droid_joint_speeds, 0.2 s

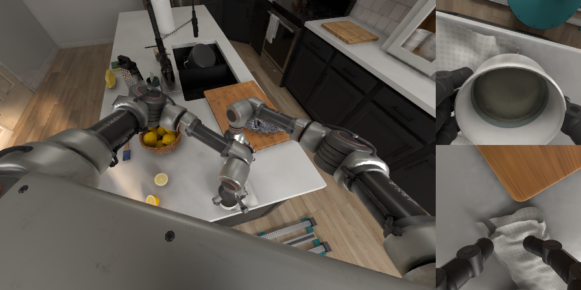R joints 64 1 -85 58 -106 86 -38, 511 53 74, -17 -1 -99, 9 -100 -1, 28, tips 0 -24 145, 23 102 129, 0 22 147, -23 99 132. L joints 71 14 -110 109 -117 74 -127, 313 22 52, 0 0 -100, -65 76 0, 81, tips 0 52 145, 23 -41 147, 0 -47 147, -23 -42 147. Torso joints 918. Base. Head 15 56. Camera 119 18 722, 54 14 -83, 26 -97 0

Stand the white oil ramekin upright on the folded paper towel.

[0.00, 0.00, 0.00, -0.01, 0.00, 0.00, -0.01, 0.77, 0.000, 0.000, 0.000, 0.000, 0.000, 0.000, 0.000, 0.000, 0.000, 0.000, 0.000, 0.000, 0.01, -0.13, 0.06, -0.08, 0.07, 0.05, 0.02, 0.48, 0.000, 0.000, 0.000, 0.000, 0.000, 0.000, 0.000, 0.000, 0.000, 0.000, 0.000, 0.000, 0.000, 0.000, 0.000, 0.00, 0.00, 0.00]
